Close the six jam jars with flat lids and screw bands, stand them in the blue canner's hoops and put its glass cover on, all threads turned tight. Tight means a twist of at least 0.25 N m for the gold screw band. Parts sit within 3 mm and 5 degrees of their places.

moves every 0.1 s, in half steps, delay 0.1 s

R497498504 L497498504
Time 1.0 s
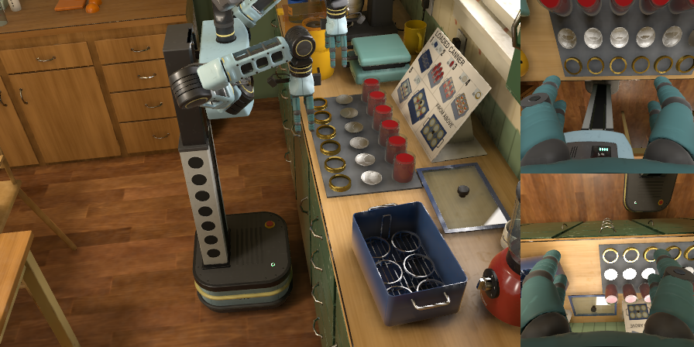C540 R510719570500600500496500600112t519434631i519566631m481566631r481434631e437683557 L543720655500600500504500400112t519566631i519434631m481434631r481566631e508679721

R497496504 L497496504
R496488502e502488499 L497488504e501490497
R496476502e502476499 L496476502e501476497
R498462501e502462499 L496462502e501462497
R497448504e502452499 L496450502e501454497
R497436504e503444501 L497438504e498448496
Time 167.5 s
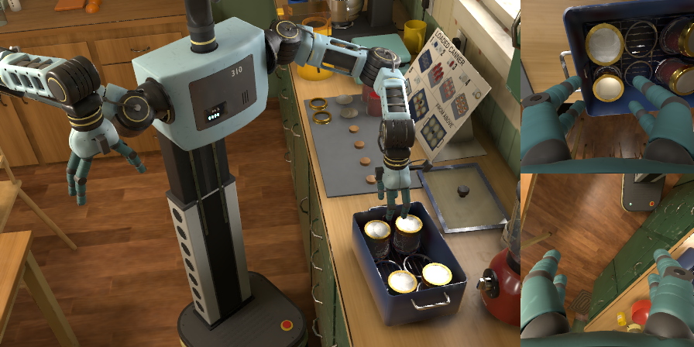C540 R408669455500600500577500564112t519434631i519566631m481566631r481434631e353634505 L563749506501600497508497400062t519539631i519461631m481462631r481538631e564694585

B445539500
B443541500
B441542500
B439543500
B439543500
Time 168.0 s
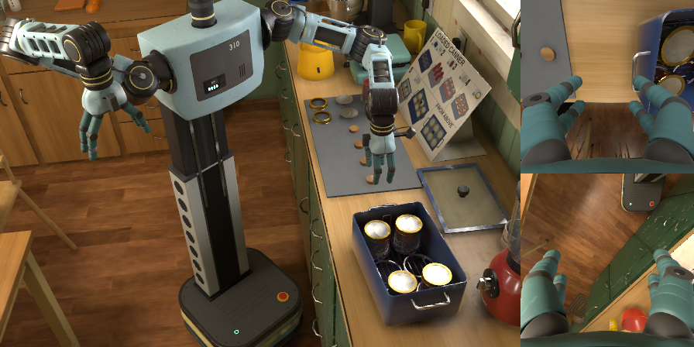C540 R406669495500600500577500564112t519434631i519566631m481566631r481434631e350634548 L560749546501600496508496400062t519539631i519461631m481462631r481538631e561694628

B440543500
B441542499
B443540499
B446538500
B450535500
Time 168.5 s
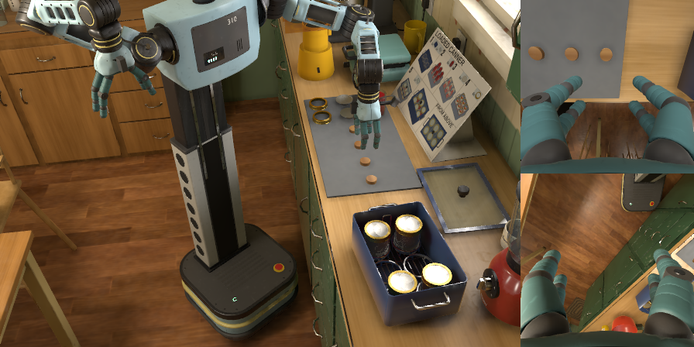C540 R403669529500600500577500564112t519434631i519566631m481566631r481434631e348634578 L557749580501600496508496400062t519539631i519461631m481462631r481538631e558694658

B454533500
B459529500
B464525500
B470521500
B476517500
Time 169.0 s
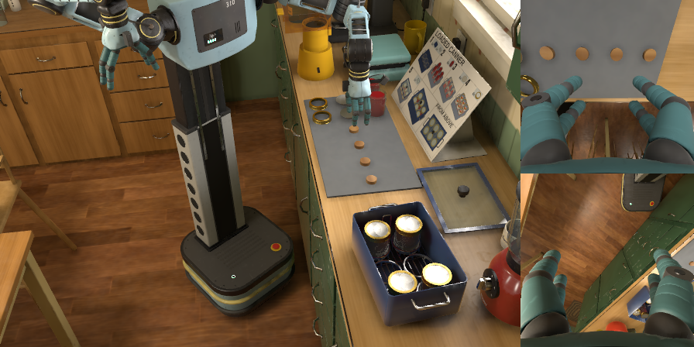C540 R401669558500600500577500564112t519434631i519566631m481566631r481434631e346634607 L555749608501600496508496400062t519539631i519461631m481462631r481538631e556694686

B482513500
B489508500
hold
hold
hold
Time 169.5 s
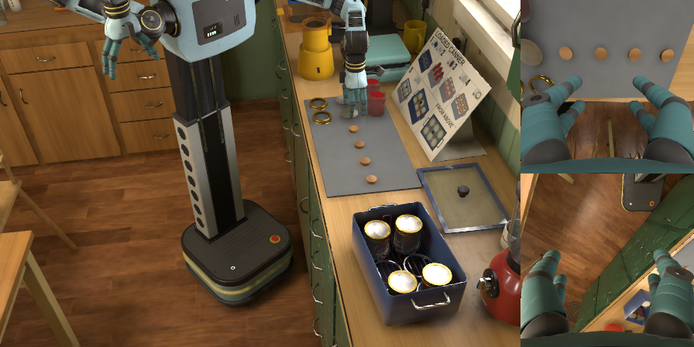C540 R400669568500600500577500564112t519434631i519566631m481566631r481434631e345634617 L554748619501600496508496400062t519539631i519461631m481462631r481538631e556694696

hold
hold
hold
hold
hold
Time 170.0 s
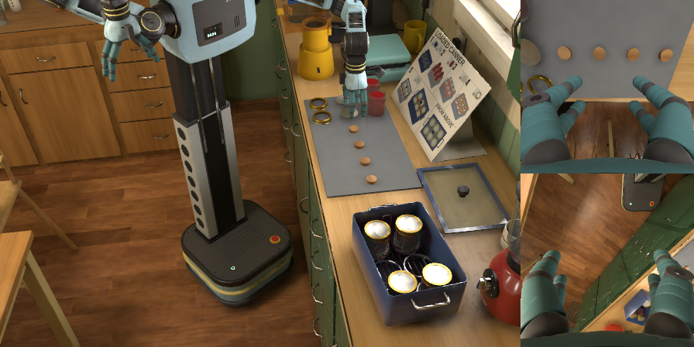C540 R400669567500600500577500564112t519434631i519566631m481566631r481434631e345634617 L554749618501600497508496400062t519539631i519461631m481462631r481538631e556694696

hold
hold
hold
hold
L499500508
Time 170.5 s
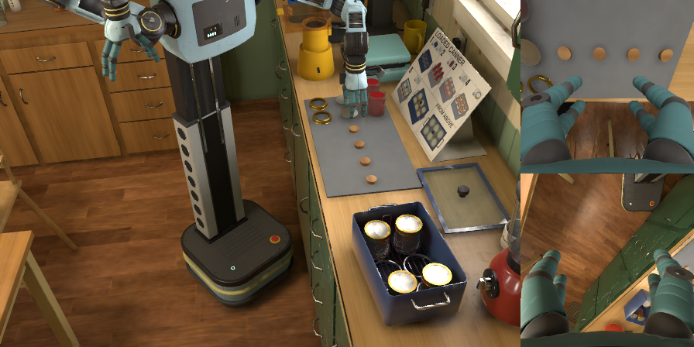C540 R400670567500600500577500564112t519434631i519566631m481566631r481434631e345634617 L554749617501600497508497400062t519539631i519461631m481462631r481538631e556694696

L502510524
L504524548
L508542579
L510556603502502500500
L510564619
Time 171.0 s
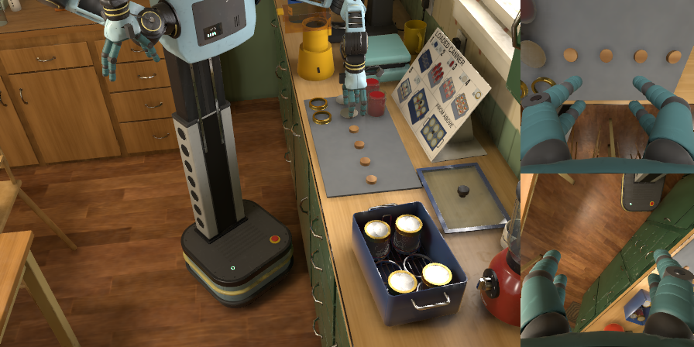C540 R400670567500600500577500564112t519434631i519566631m481566631r481434631e345634617 L555752624501600496508496400062t519539631i519461631m481462631r481538631e556694703

L512566625504502500500
L512566625504502502500
L510566625504502502500
L510564619504502502500
L509558609
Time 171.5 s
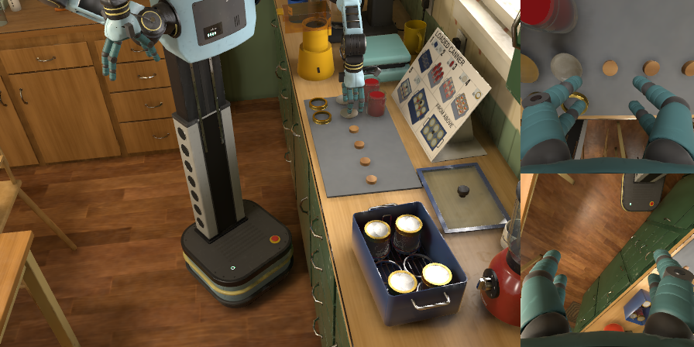C540 R400669567500600500577500564112t519434631i519566631m481566631r481434631e345634617 L557766649500600498506498400062t519539631i519461631m481462631r481538631e554691724

L507546587
L505534565502500500500
L503518536
hold
hold
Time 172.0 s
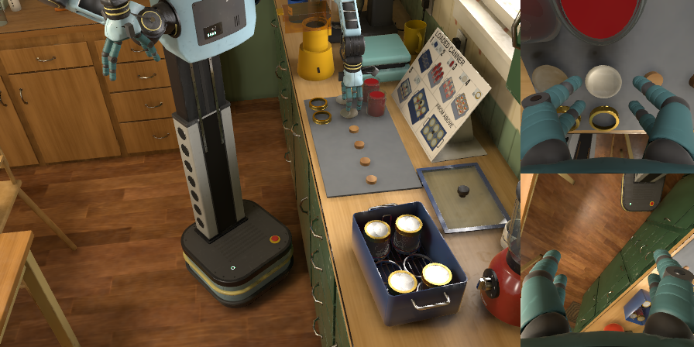C540 R400669567500600500577500564112t519434631i519566631m481566631r481434631e345634616 L559776667500600499506499400062t519539631i519461631m481462631r481538631e551687735

L498500502
hold
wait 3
L496498500
hold
hold
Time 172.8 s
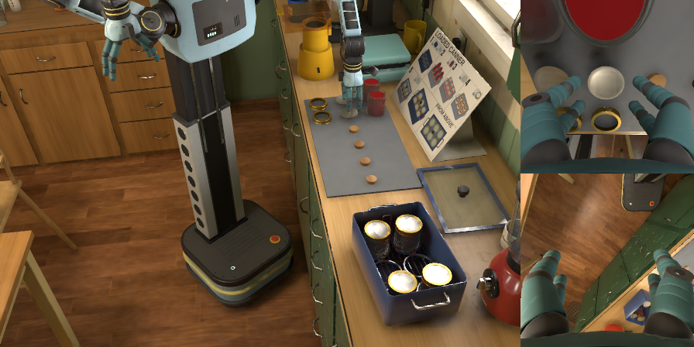C540 R400669567500600500577500564112t519434631i519566631m481566631r481434631e345634616 L559776667500600500506500400062t519539631i519461631m481462631r481538631e551687735

hold
L494518503t499505500i500495500m500494500r500506500
L492536505
L490548505i500495500
L494546503t500502500
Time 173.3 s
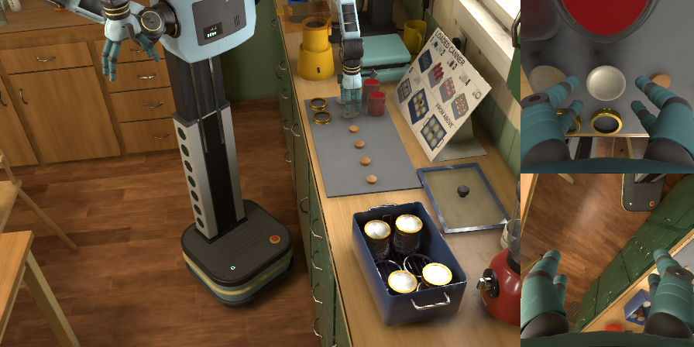C540 R400669567500600500577500564112t519434631i519566631m481566631r481434631e345634616 L558780667500600500506500400069t518543631i519458631m481458631r481543631e551688734

L494540502
L498534502500500498500
hold
L498510504
hold
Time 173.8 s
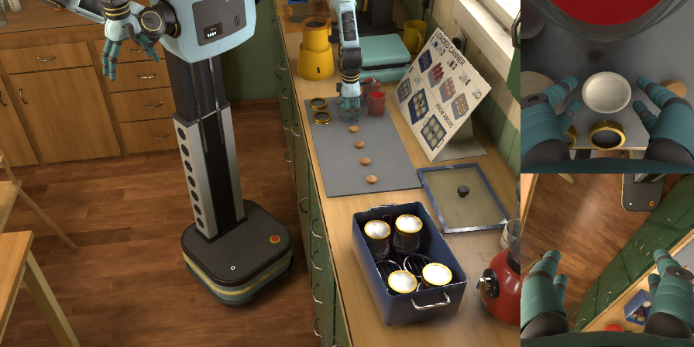C540 R400669567500600500577500564112t519434631i519566631m481566631r481434631e345634616 L558787667500600500506500400072t518544631i519456631m481456631r481544631e551692732

hold
hold
Lt500494500i500506500m500507500r500494500
Lt500488500i500512500m500513500r500488500
L498498500i500512500r500488500
Lt500499500i500502500m500503500r500498500
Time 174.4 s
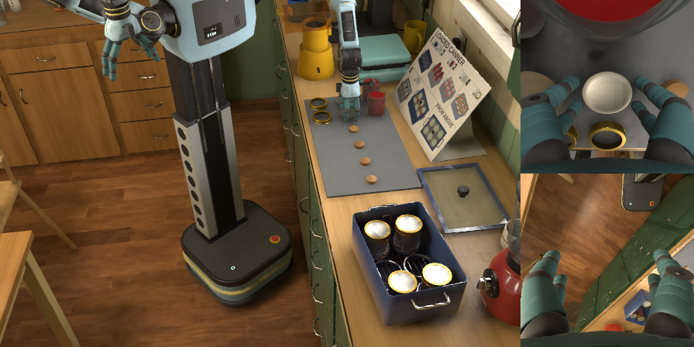C540 R400669567500600500577500564112t519434631i519566631m481566631r481434631e345634616 L558787668500600500506500400058t518537631i519463631m481463631r481538631e551692732

Lt500497499i500505499m500506499r500494499
Lr500495499
L500494502i500506499
L500470502t500497500m500505500r500495500
L500438502
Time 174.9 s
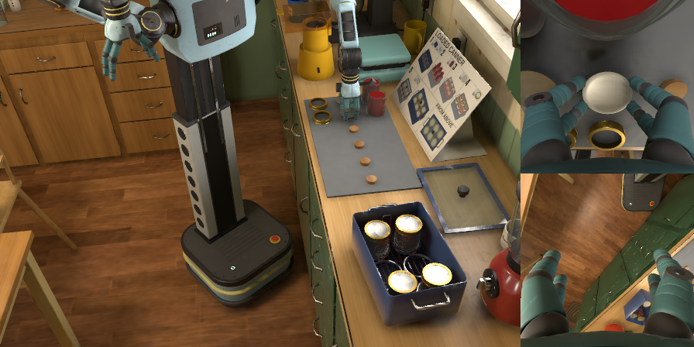C540 R400669567500600500577500564112t519434631i519566631m481566631r481434631e345634616 L557787667500600500506500400052t519534631i519466631m481467631r481534631e551692732

L500400502500498500500
L502376502500488500500
L524386504500454500500
L550412504500416502500
L572452506500388502500
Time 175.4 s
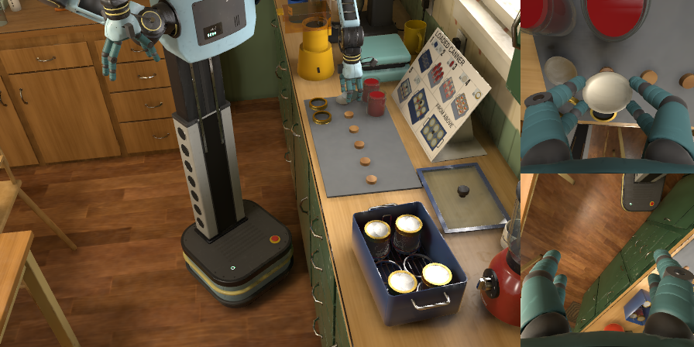C540 R400669567500600500577500564112t519434631i519566631m481566631r481434631e345634616 L560766668501600500520500402052t519534631i519466631m481467631r481534631e550683738

L580482505500378502500
L582502507500380500500
L580508507500390500500
L570508506500410500500
L556508505500434498500
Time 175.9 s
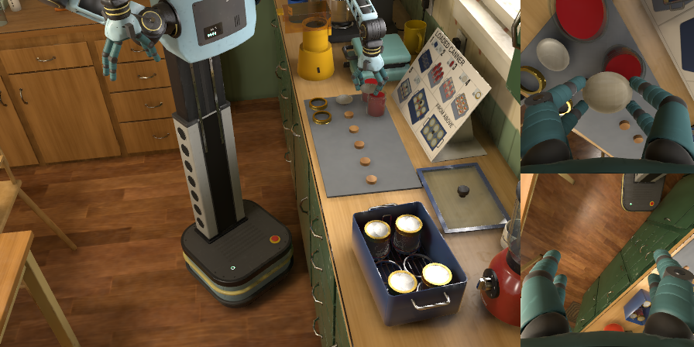C540 R400669567500600500577500564112t519434631i519566631m481566631r481434631e345634616 L576763669499600500587500450052t519534631i519466631m481467631r481534631e551683737

L534504505500462498500
L516502503
hold
hold
hold
L498510500
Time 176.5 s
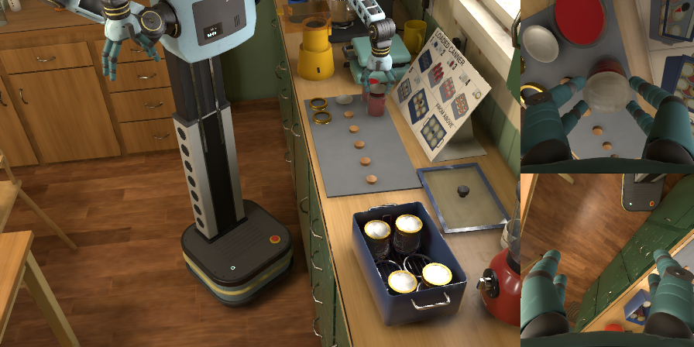C540 R400669567500600500577500564112t519434631i519566631m481566631r481434631e345634617 L583764669500600500596500471052t519534631i519466631m481467631r481534631e551685735

L496520500
L496526502
L498520502
L498512502
L498504502
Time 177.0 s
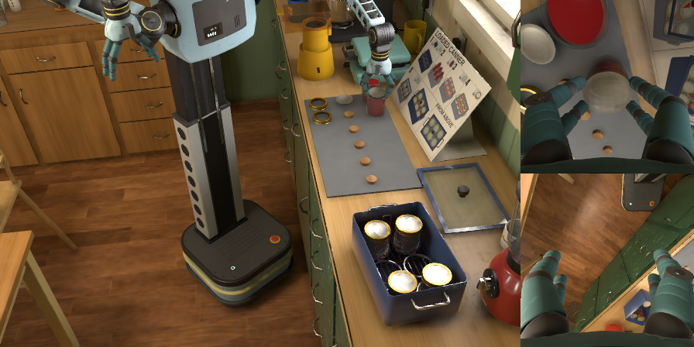C540 R400669567500600500577500564112t519434631i519566631m481566631r481434631e345634616 L582768669500600500596500471052t519534631i519466631m481467631r481534631e552686734

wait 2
Lt500498500i500503500m500504500r500496500
Lt500499500i500501500m500501500r500499500
Lt500501500i500499500m500499500r500501500
Lt500503500i500497500m500497500r500503500
Lt500505500i500495500m500495500r500505500
Lt500512500i500488500m500487500r500512500
Lt500510500i500490500m500489500r500510500
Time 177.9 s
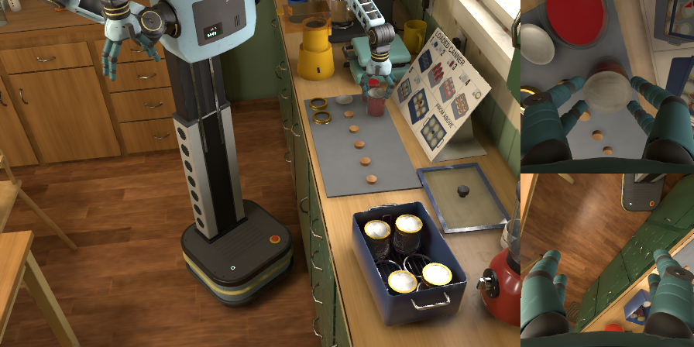C540 R400669567500600500577500564112t519434631i519566631m481566631r481434631e345634617 L582769669500600500596500471059t519538631i519463631m481463631r481537631e552686734

Lt500506500m500493500
hold
Lr500501500
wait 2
L498494502
L492470501
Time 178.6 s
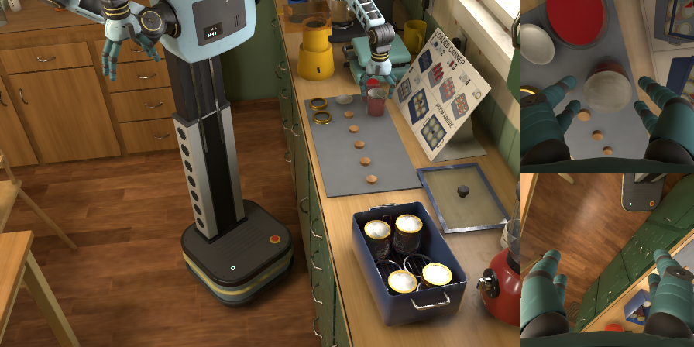C540 R400669567500600500577500564112t519434631i519566631m481566631r481434631e345634616 L582769669500600500596500471076t519546631i519454631m481455631r481546631e552686734

L480448500
L440446497
L396460494
L362484493
L346504493
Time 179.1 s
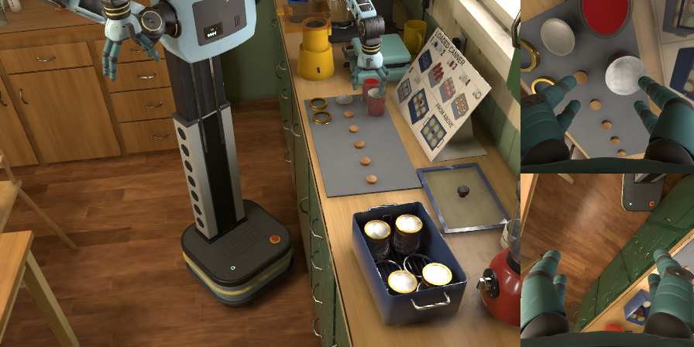C540 R400669567500600500577500564112t519434631i519566631m481566631r481434631e345634617 L572760668501600500596499471076t519546631i519454631m481455631r481546631e550682738

L342522491
L346536491
L360556493e508534477
L384570495
L420572495
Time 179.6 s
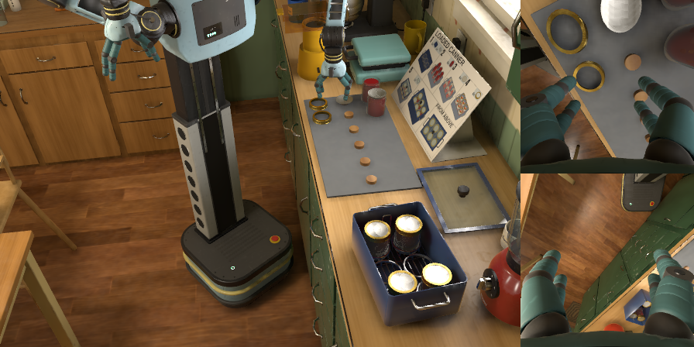C540 R400669567500600500577500564112t519434631i519566631m481566631r481434631e345634616 L540767666501600500596499471076t519546631i519454631m481455631r481546631e550684738

L454562498
L480540500
L494520503
hold
hold
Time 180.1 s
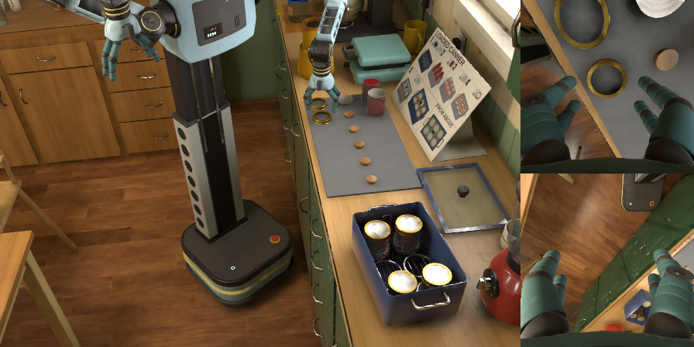C540 R400669567500600500577500564112t519434631i519566631m481566631r481434631e345634616 L533777666500600500596500471076t519546631i519454631m481455631r481546631e551691733

hold
L500516502
L500534502
L500546502
L500546502
L498540502
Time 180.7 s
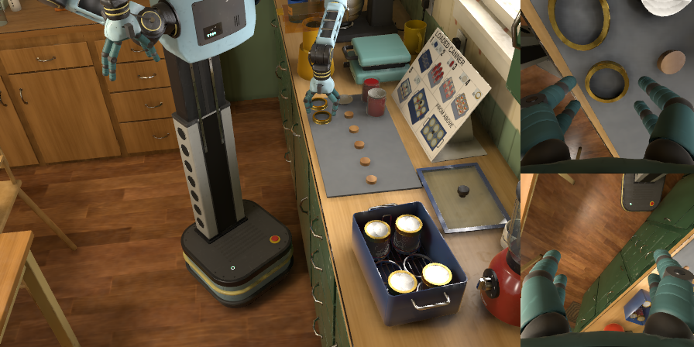C540 R400669567500600500577500564112t519434631i519566631m481566631r481434631e345634616 L533783666500600500596500471076t519546631i519454631m481455631r481546631e550694732

L500534504500498500500
L498520502
hold
hold
hold
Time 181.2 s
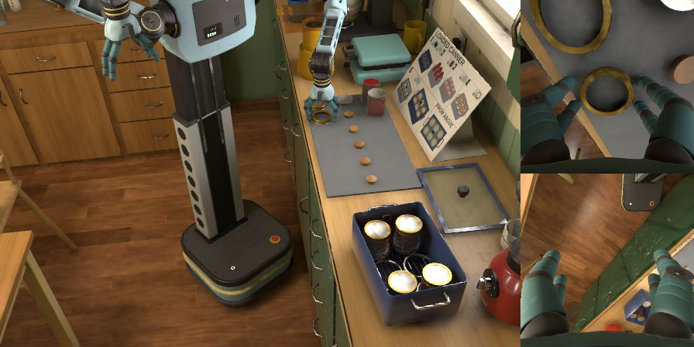C540 R400669567500600500577500564112t519434631i519566631m481566631r481434631e345634616 L533788666500600500596500472076t519546631i519454631m481455631r481546631e550696731

Lt500494500i500507500m500505500r500495500
L500500502t500488500i500513500m500511500r500489500
Lt500488500m500511500r500489500
Lt500489500i500511500m500511500r500489500
Lt500499500i500501500m500500499r500500499
L500500502t500491499i500514498m500514498r500487498
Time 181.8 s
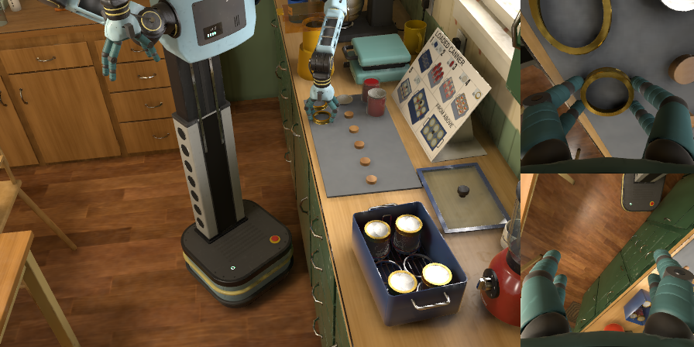C540 R400669567500600500577500564112t519434631i519566631m481566631r481434631e345634616 L533788666500600500596500472057t519536631i519463631m481462631r481538631e550696731

Lt500482496i500529493m500529493r500473494
Lt500475493i500539488m500539488r500462489
L500496500
L504476500500498500500
L514452501500492500500
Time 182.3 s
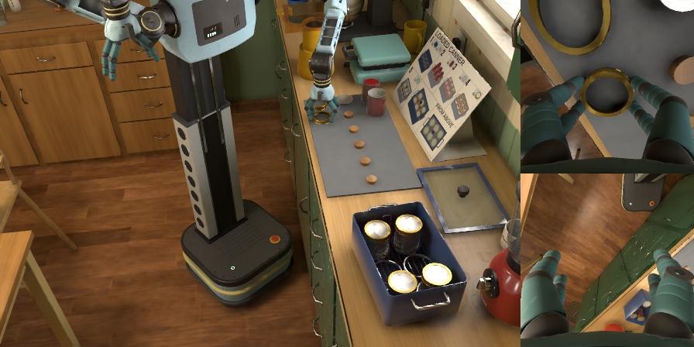C540 R400669567500600500577500564112t519434631i519566631m481566631r481434631e345634616 L533788666500600500596500472053t519534631i519465631m481464631r481536631e550696731

L540428505500482500500
L566418505500472500500
L592416507500462500500
L608420507500456500500
L618424508500452500500
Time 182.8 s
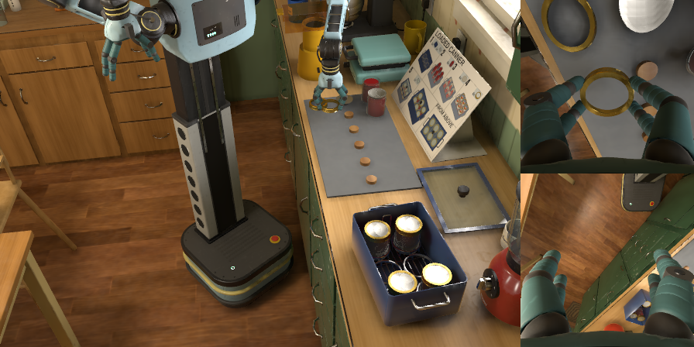C540 R400669567500600500577500564112t519434631i519566631m481566631r481434631e345634616 L545773667500600500599500489053t519534630i519465631m481464631r481536631e550685737

L622428508500450500500
L624432508500448500500
L622440508500450500500
L616466509500458500500
L602494508500466498500
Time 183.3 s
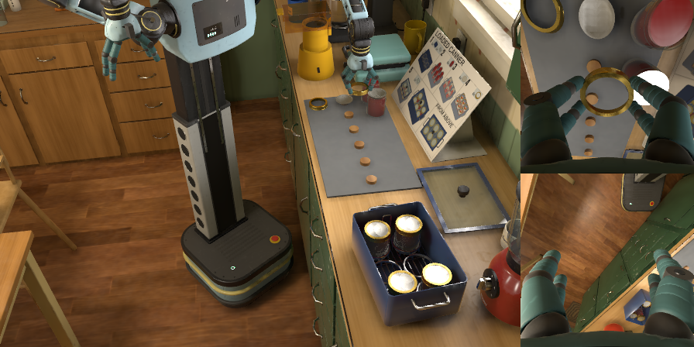C540 R400669567500600500577500564112t519434631i519566631m481566631r481434631e345634616 L568760668499600500598501522053t519534630i519465631m481464631r481536631e550681738

L570522506500476498500
L540534503500484498500
L514528501
L502516502
hold
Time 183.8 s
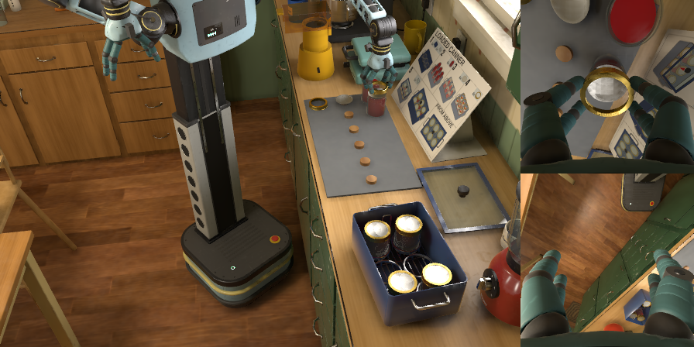C540 R400669567500600500577500564112t519434631i519566631m481566631r481434631e345634616 L583763669499600500592501539053t519534630i519465631m481464631r481536631e552684735

hold
hold
hold
L498502502
L498506502
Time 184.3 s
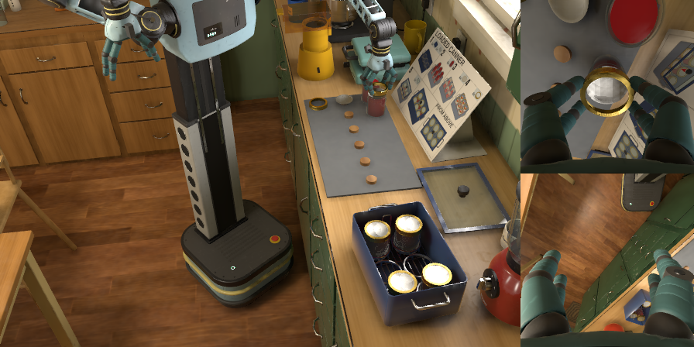C540 R400669567500600500577500564112t519434631i519566631m481566631r481434631e345634616 L583763669500600500592500539053t519534630i519465631m481464631r481536631e552684734

L496510502498500498500
L496514502
L496516502
L498518502500500500500
L500518500
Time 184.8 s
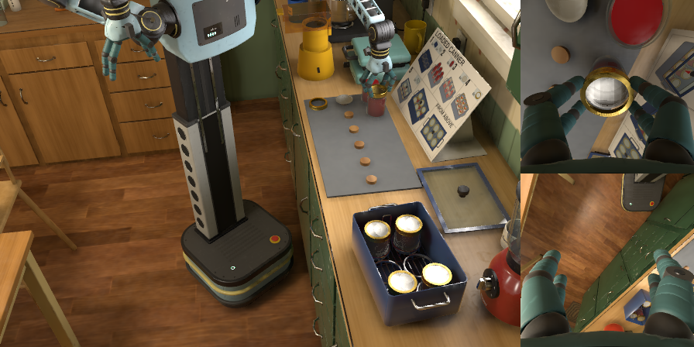C540 R400669567500600500577500564112t519434631i519566631m481566631r481434631e345634616 L582767669500600500592500539053t519534630i519465631m481464631r481536631e552685734

L500514502
L500512502500522498500
L500512502500562498500
L500510502502600500500
L500508504502622500500
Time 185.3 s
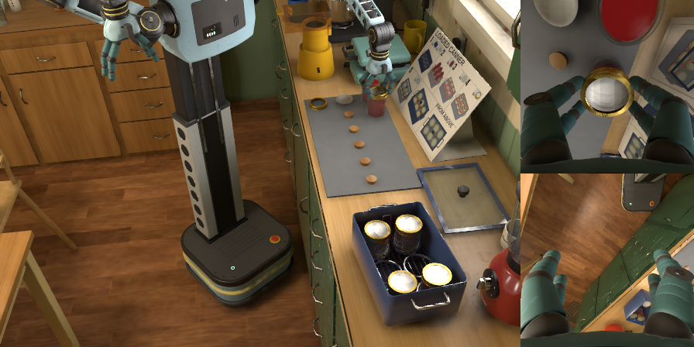C540 R400669567500600500577500564112t519434631i519566631m481566631r481434631e345634616 L582768669500600499599500513053t519534630i519465631m481464631r481536631e552686734

L500508502502628498500i501537488m501536489r501464489
L498508504500630498500
L498508504500630498500
L498508504500630498500
L498508504500630498500
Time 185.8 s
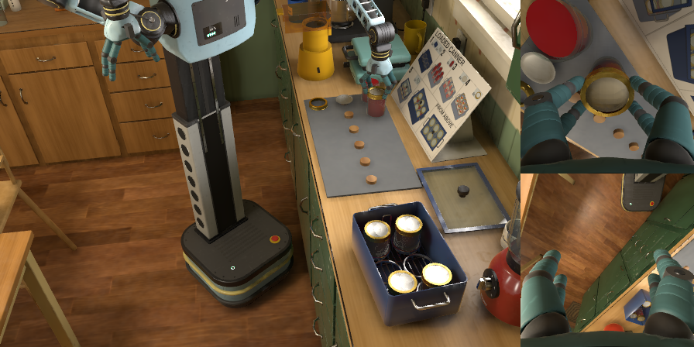C540 R400669567500600500577500564112t519434631i519566631m481566631r481434631e345634616 L582768669500600500575500434053t519534630i519465631m481464631r481536631e552686734

L498508504500630498500
L500508504500630500500i501537488m501536489r501464489
L500508504500628500500i501537488m501536489r501464489
L500506504500628500500i501537488m501536489r501464489
L500508504500630498500i501537488m501536489r501464489
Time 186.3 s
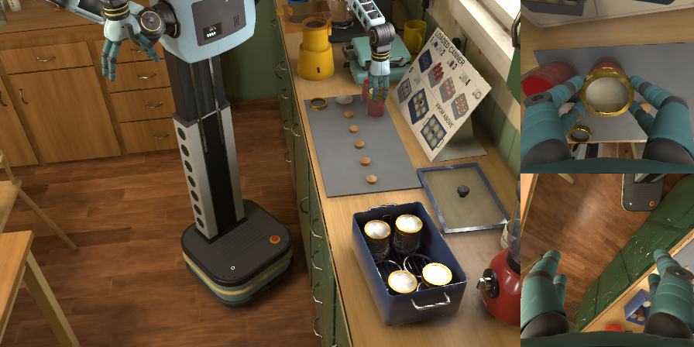C540 R400670567500600500577500564112t519434631i519566631m481566631r481434631e345634616 L582768669500600500482500402053t520534630i519465631m481464631r481536631e552686733

L500508506500630498500i501537488m501536489r501464489
L500508506500630500500i501537488m501536489r501464489
L500508506500630500500i501537488m501536489r502464489
L500508504500630500500t499477495i502537488m502536489r502464489
L500508504500630500500i502537488m502536489r502464489
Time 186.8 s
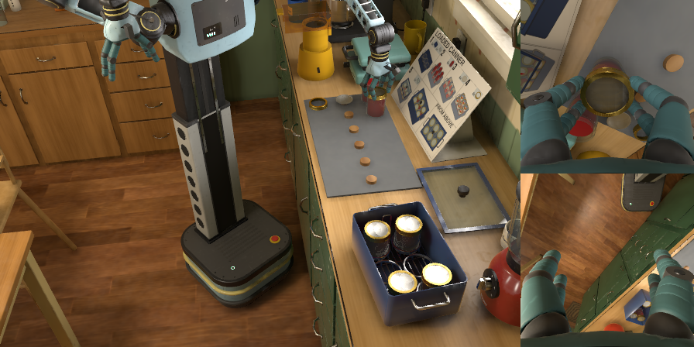C540 R400670567500600500577500564112t519434631i519566631m481566631r481434631e345634616 L582768669501600500410501457053t520534630i519465631m481464631r481536631e552686733

L500508506500628500500i502537488m502536489r502464489
L502508506500628500500i502537488m502536489r502464489
L502508506500630500500i502537488m502536489r502464489
L502508504502630500500i502537488m502536489r502464489
L502508504502630500500i502537488m502536489r502464489
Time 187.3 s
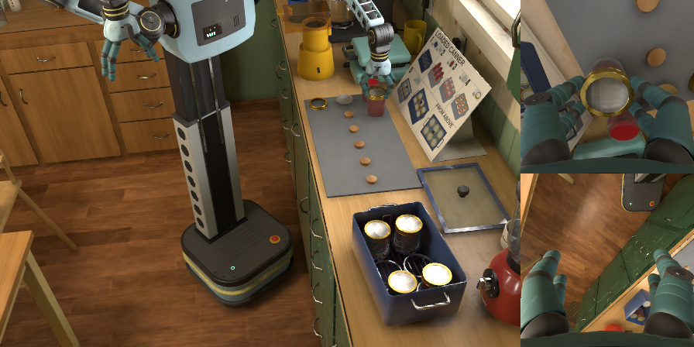C540 R400670567500600500577500564112t519434631i519566631m481566631r481434631e345634616 L582768669501600500408501539053t520534630i519465631m481464631r481536631e552686734

L502508504500606500500i502537488m502536489r502464489
L502508504500566500500i502537488m502536489r502464489
L502506504500530500500i502537488m502536489r502464489
Li502537488m502536489r502464489
Li502537488m502536489r502464489
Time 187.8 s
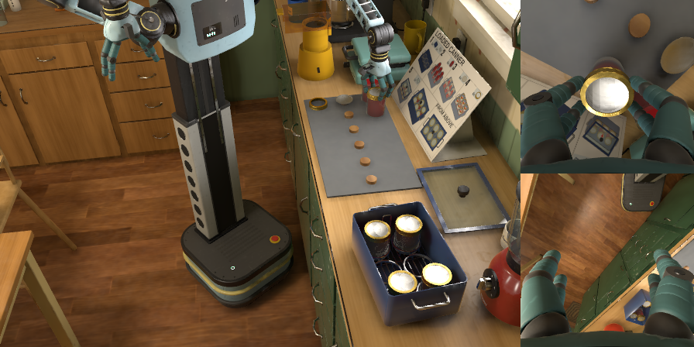C540 R400669567500600500577500564112t519434631i519566631m481566631r481434631e345634616 L582769669501600500444501583053t520534630i519465631m481464631r481536631e552686734

Li502537488m502536489r502464489
Lt499483496i502529492m502528493r502472493
L502504504t500494499i501510499m501510499r501490499
L502500504t500501500i500499500m500499500r500501500
Lt500503500i500497500m500497500r500503500
L502500504500494500500t500505500i500495500m500495500r500505500
L500500502500468500500t499510500i500491500m500490500r500510500
L496498500498434500500t499511500i500491500m500492500r500508500
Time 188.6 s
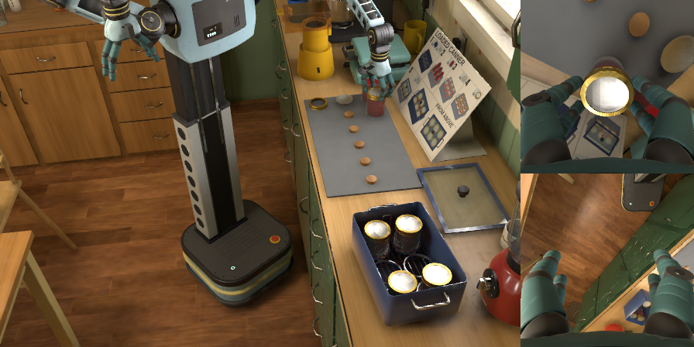C540 R400669567500600500577500564112t519434631i519566631m481566631r481434631e345634616 L582769669501600500444500583060t520538630i519461631m481461631r481539631e552686734

L494498498498398500500t499506501i500495500m500496500r500504500
L496498500498374500500
L498498502500360500500t500498500
L498498502500356502500
L498498502498354502500t500499500
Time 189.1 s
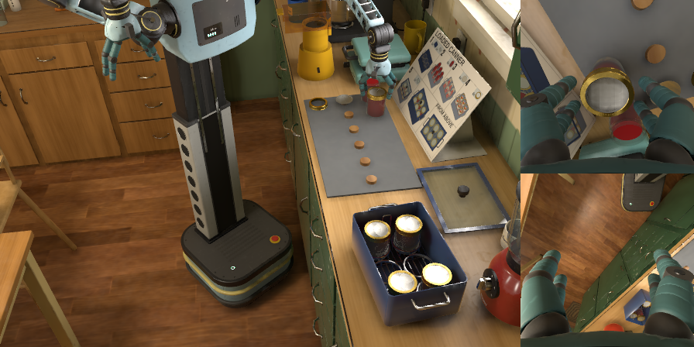C540 R400669567500600500577500564112t519434631i519566631m481566631r481434631e345634616 L582769669501600500403501526075t519546631i519454631m481455631r481545631e552686734

L498500502498354500500
L498498502500354500500
L498498502500356500500
L498498502500356500500
L500500500498356500500
